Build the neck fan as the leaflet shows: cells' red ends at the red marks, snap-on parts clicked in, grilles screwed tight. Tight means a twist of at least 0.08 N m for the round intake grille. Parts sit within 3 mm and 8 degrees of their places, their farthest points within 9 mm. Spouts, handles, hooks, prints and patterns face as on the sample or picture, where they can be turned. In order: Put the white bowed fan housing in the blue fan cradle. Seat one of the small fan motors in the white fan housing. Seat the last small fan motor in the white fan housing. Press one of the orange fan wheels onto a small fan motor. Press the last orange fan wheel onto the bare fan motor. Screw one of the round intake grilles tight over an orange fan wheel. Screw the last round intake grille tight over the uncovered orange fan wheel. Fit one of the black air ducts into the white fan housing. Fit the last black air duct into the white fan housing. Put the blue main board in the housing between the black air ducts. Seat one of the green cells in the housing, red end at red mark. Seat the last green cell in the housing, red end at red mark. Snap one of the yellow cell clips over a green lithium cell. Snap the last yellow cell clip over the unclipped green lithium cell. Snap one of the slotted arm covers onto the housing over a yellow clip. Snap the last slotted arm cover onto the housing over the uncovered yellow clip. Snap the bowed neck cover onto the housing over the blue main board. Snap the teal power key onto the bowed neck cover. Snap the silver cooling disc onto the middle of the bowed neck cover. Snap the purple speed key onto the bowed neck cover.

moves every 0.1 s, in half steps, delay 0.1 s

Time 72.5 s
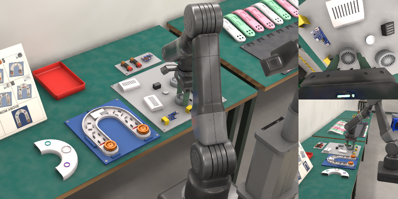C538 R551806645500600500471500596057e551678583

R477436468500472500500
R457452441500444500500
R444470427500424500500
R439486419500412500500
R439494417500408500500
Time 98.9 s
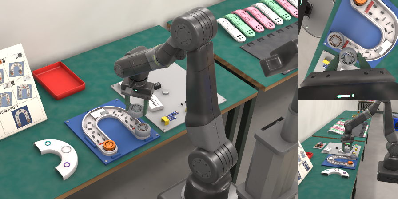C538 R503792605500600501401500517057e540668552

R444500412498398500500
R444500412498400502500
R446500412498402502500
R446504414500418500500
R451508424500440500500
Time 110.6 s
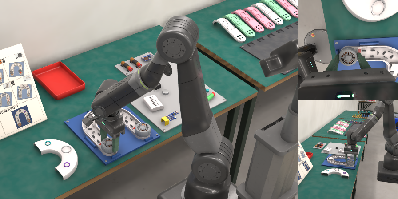C538 R482802571500600500443500582057e529670540

R502500502500610500500
R502502502500612500500
R500502502500612500500
R500502500500612500500
R500502500500612500500
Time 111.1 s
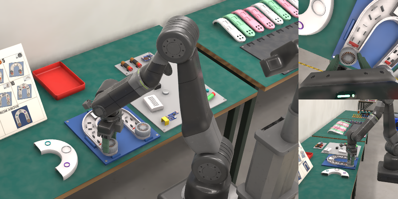C538 R482802571500600500542500591057e529670540

R502502502500610500500
R502502502500610500500
R502502502502612500500
R502502502500612500500
R502502502500610500500
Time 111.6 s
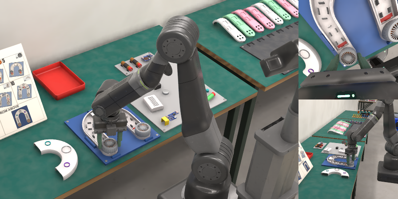C538 R482802571500600500600500509057e529670540

R502502502500610500500
R502502502500612500500
R502502502500612500500
R502502500500610500500
R502502500500610500500
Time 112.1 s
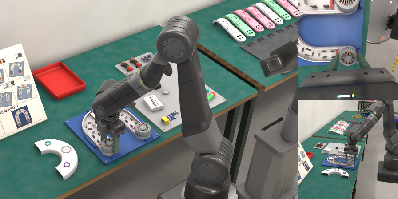C538 R482802571500600500559500419057e529670540

R502502502500598500500
R502502502500572500500
R502502502500542500500
R502502500500518500500
hold
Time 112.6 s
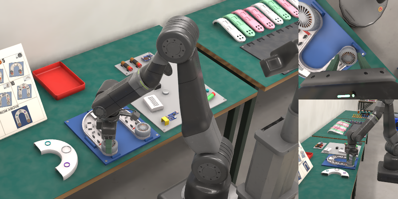C538 R482802571500600500496500400057e529670540

hold
R502502502500498500510
R502502502500498500509
hold
hold
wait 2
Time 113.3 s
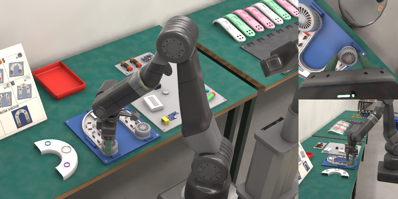C538 R482802571500600500495500400066e529670540

R500498500500496500500
R500498500500480500500
R502498498500460500500
R502498498500430500500
R502498500500406500500
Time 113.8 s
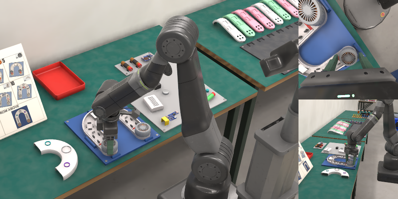C538 R482802571500600500517500401066e529670540

R500498502500394500500
R500498500500392500500
R502500500500392500500
R502500500500392500500
R502498500500392500500
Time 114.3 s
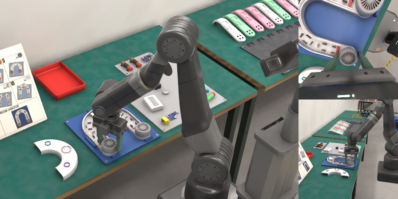C538 R482802571500600500592500460066e529670540

R502498500500396500500
R502498500500418500500
R500498500500444500500
R500498500500472500500
hold
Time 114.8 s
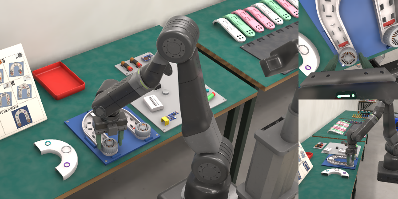C538 R482802571500600500594500533066e529670540

R502500500
R502500500500500500500
hold
R502500500500500500487
hold
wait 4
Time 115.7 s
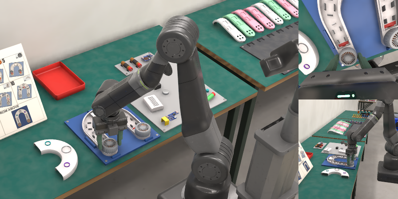C538 R482802571500600500594500534057e529670540

R500498500500504500500
R500498500500520500495
R502500500500538500500
R502500500500562500500
R502500500500580500500
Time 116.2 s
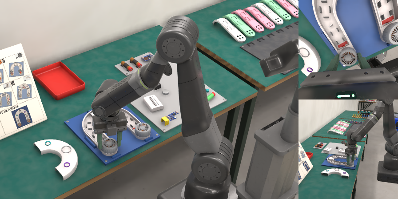C538 R482802571500600500598500520057e529670540

R502500500500588500500
R502500500500588500500
R502502500500576500500
R502502500500562500500
R502502500500548500500
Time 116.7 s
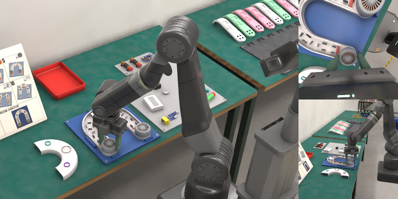C538 R482802571500600500585500447057e529670540

R502502500500538500500
R502502500500530500500
R502502500500526500500
R502500500500518500500
hold
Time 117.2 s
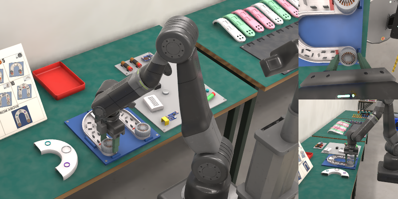C538 R482802571500600500564500423058e529670540

hold
R502500500500506500510
R502500500500504500509
hold
hold
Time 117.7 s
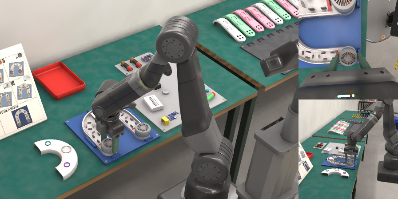C538 R482802571500600500562500422057e528670540

hold
hold
hold
hold
R502488500
R502478500
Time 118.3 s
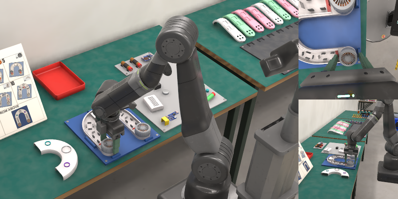C538 R482802571500600500561500421066e528670540

R502476500
R502482500
R502490500
hold
R500498500
